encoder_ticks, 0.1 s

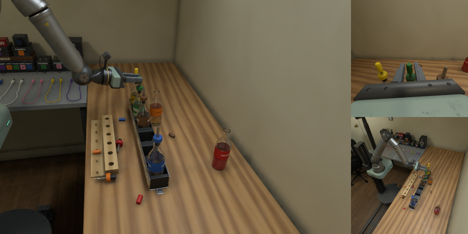R joints -24 31 -15 124 -1 -54 8, 660 124 227, 97 19 -17, 19 -98 0, 25. Torso joints 511. Base. Camera 516 -839 655, 27 80 -53, 96 -27 9
1770,2397,1876,3463,2035,1429,2142,25,511,0,0,2048

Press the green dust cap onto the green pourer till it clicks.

1768,2374,1875,3461,2031,1453,2139,25,511,0,0,2048
